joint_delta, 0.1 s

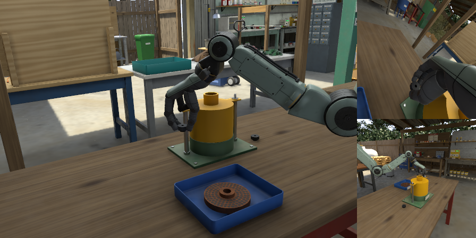R joints -17 34 90 -5 -87 7, 740 201 157, 0 0 -100, 99 14 0, 24, tips 20 33 149, 31 76 150, 8 76 150, -14 49 70. Torso joints 625. Camera 217 865 459, 60 -74 -32, -79 -62 -4

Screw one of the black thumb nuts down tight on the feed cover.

R526544501516454475485t501511497i499495499m500495498r500501498
